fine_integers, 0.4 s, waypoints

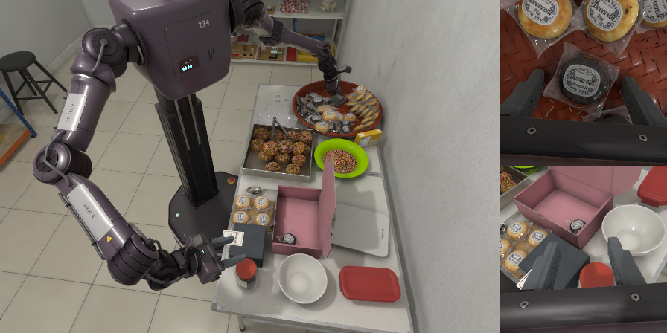R 558 -211 240, 12 85 -51, 99 -14 0, 50. L 162 747 22, 37 24 -90, 55 -83 0, 81. Base. Camera 852 -371 971, -51 39 -77, 63 77 -3
55795,-21130,23976,-17243,-14965,-9755,4980,16227,74706,2237,-28141,-8440,-6522,8086,0,0,0

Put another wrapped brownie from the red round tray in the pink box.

55773,-21195,23982,-17227,-14950,-9769,4980,16369,74792,1859,-28118,-8494,-6509,8086,4,3,-1
